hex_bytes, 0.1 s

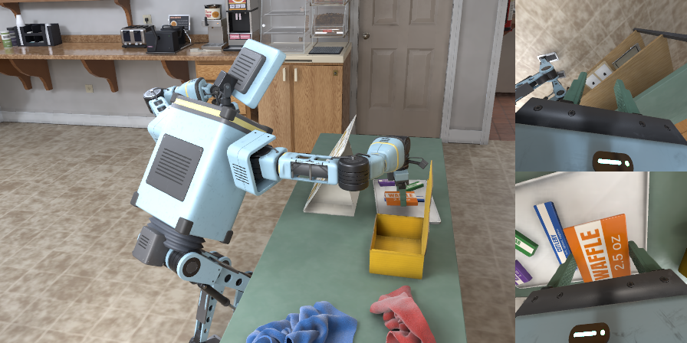R 492 889 1735, 12 99 0, -11 1 -99, 88. L -156 793 2299, 21 98 6, 90 -22 37, 50. Base. Camera 952, -2 40 92, 100 5 0

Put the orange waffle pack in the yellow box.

7B58BF78C7FA80D8303A78008008008008008008C1800800800
